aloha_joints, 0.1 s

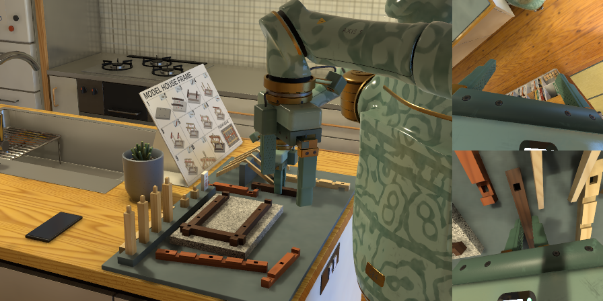R joints 87 134 -118 113 101 -69 -138, 65 -592 29, 0 1 -100, -69 -73 -1, 17. L joints 137 29 -107 100 162 -109 100, 398 117 379, 0 0 -100, 0 100 0, 110. Torso joints 426. Base. Camera 771 872 732, -33 -88 -34, -94 35 1
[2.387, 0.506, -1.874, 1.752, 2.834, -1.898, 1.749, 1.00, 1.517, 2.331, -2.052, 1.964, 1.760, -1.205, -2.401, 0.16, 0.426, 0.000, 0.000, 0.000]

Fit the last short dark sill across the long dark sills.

[2.387, 0.507, -1.874, 1.752, 2.833, -1.898, 1.749, 1.00, 1.515, 2.339, -2.033, 1.977, 1.771, -1.228, -2.390, 0.00, 0.426, 0.000, 0.000, 0.000]
